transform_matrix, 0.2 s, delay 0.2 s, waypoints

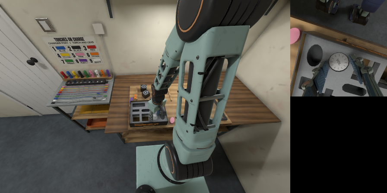R 320 36 93, 0 0 -100, -55 84 0, 54. Base. Camera -4 130 724, 62 -4 -78, -7 -100 0
matrix: -0.838 -0.546 0.001 0.320 -0.546 0.838 -0.004 0.036 0.001 -0.003 -1.000 0.093; gripper: 0.054
base: 0.000 0.000 0.000

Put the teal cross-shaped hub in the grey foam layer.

matrix: -0.833 -0.553 0.001 0.321 -0.553 0.833 -0.004 0.035 0.001 -0.003 -1.000 0.110; gripper: 0.053
